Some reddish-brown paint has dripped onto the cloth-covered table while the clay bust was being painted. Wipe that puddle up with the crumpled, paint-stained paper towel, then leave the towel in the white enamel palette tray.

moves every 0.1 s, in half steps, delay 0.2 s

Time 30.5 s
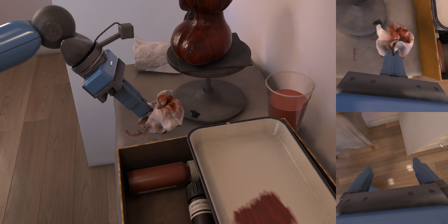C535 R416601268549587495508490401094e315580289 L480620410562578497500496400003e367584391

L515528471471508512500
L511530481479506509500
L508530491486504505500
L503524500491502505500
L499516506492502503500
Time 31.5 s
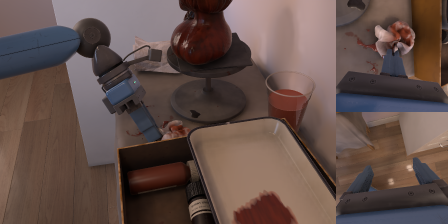C535 R416601268549587495508490401094e315580289 L484632404549579464494462408003e381579398

L494500515495498504500
L495500516494498502500
L497498515494498502500
L495498514496498501500
L495500514496498501500
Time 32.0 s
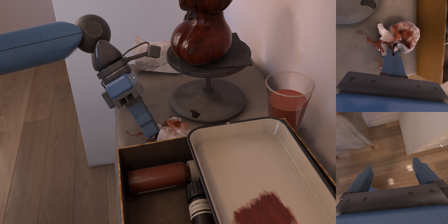C535 R416601268549587495508490401094e315580289 L483632408548579461497457410003e382578400

L495500514494498502500
L495498514494498502500
L494500515494498502500
L494500515494498502500
L495498514494498502500
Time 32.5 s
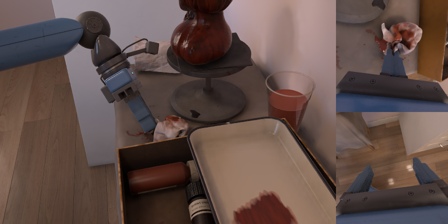C535 R416601268549587495508490401094e315580289 L482632412547577458500452412003e382577403

L495498514494498502500
L493500513494498502500
L493500513494498502500
L494498515496498501500
L493498513496498501500
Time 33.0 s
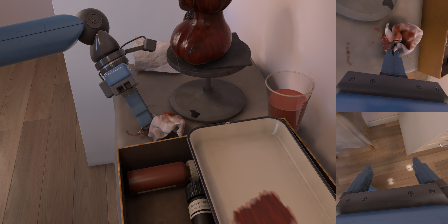C535 R416601268549587495508490401094e315580289 L480632416547576454502447415003e383576405

L490500510
L489498509498498501500
L488490504502498499500
L488480497506498498500
L489470486511498494500
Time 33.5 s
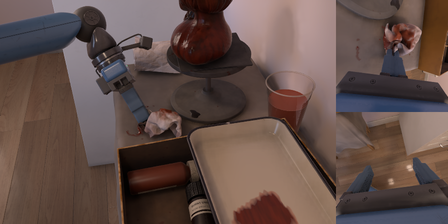C535 R416601268549587495508490401094e315580289 L478632419547575453504445417003e382576407

L489464470514500492500
L490462457519502488500
L492466448519502485500
L493476455516502488500
L497484470509502493500
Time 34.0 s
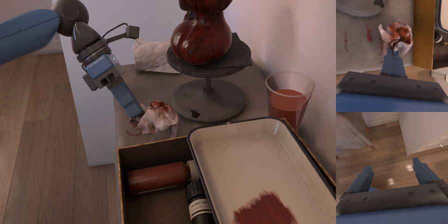C535 R416601268549587495508490401094e315580289 L475623412553576463500456410003e373581399

L499492486505500496500
hold
hold
hold
hold
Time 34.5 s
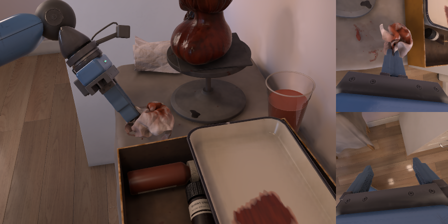C535 R416601268549587495508490401094e315580289 L474620406557576468498463407003e367584394

hold
hold
hold
hold
hold
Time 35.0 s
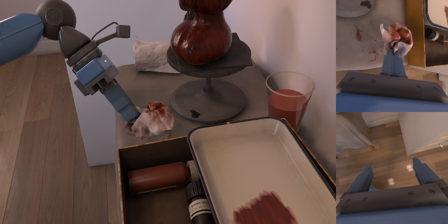C535 R416601268549587495508490401094e315580289 L474620406557576468498463407003e367584394

hold
hold
hold
hold
hold
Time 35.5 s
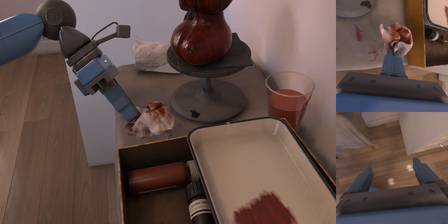C535 R416601268549587495508490401094e315580289 L474620406557576468498463407003e368584394

L501500507506502498500
L502502516514504499500
L502504526523506500500
L504506535530508499500
L504508538534508499500
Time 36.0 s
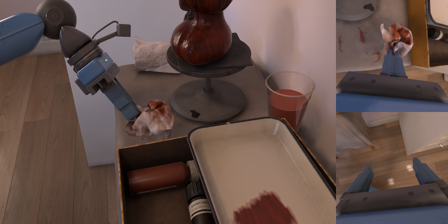C535 R416601268549587495508490401094e315580289 L475620409557578473496470405003e368584394

L504508538534508499500
L505506539536508500500
L505506539536510500500
L505506539534510501500
L505506539535508503500
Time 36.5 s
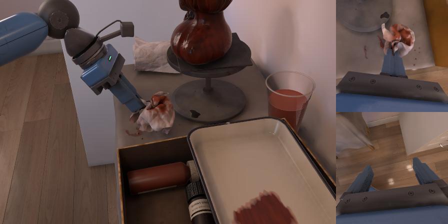C535 R416601268549587495508490401094e315580289 L476622418556583492488499401003e369583394

L505504539536508505500
L503504540535510506500
L503504540534510504500
L505504539534508504500
L505508532529508505500
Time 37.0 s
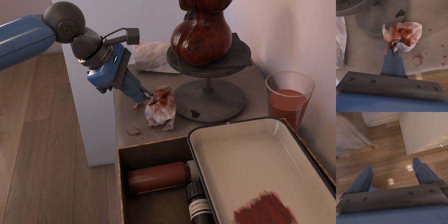C535 R416601268549587495508490401094e315580289 L477624429553583515478531407003e371583394

L503512523524506504500
L501522512517502502500
L503526500510500500500
L502526496506500498500
L500522497506500498500
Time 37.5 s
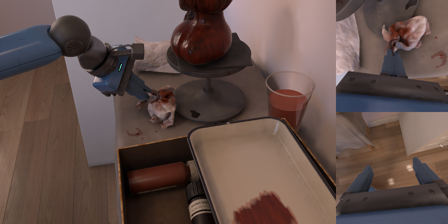C535 R416601268549587495508490401094e315580289 L478628437551579533471552420003e372583393

L500512497504500499500
L501504494504500499500
L501502494
L501500494504500499500
L501500494
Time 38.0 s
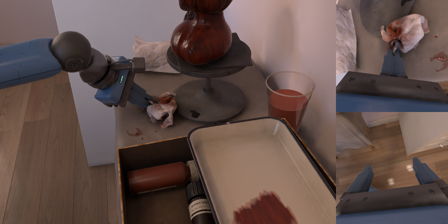C535 R416601268549587495508490401094e315580289 L479632436552577537472556422003e371583392

L501500494503500498500
L501500494
L501500494503500500500
L499500496504500499500
L499500496504500499500
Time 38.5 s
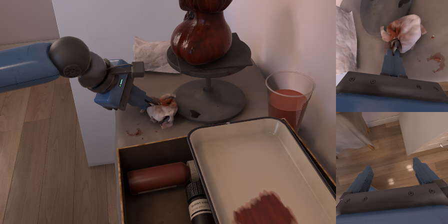C535 R416601268549587495508490401094e315580289 L479632434553575539473559424003e370583391

L501500494504500499500
L501500494
L501500494503500500500
L499500493504500499500
L500500490
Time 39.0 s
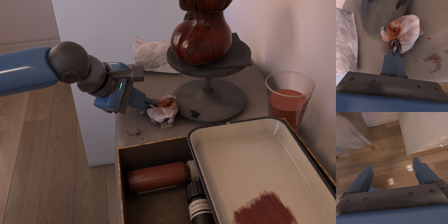C535 R416601268549587495508490401094e315580289 L479632433554573542473562426003e370583390

L500500487502500499500
L501500484
L499500483502500499500
L501500484503500500500
L499500486
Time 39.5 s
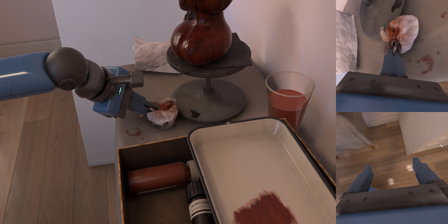C535 R416601268549587495508490401094e315580289 L479632429554572544474564428003e369584389

L501500484502500499500
L499498486502500499500
L495492486
L490484490503500500500
L484476495
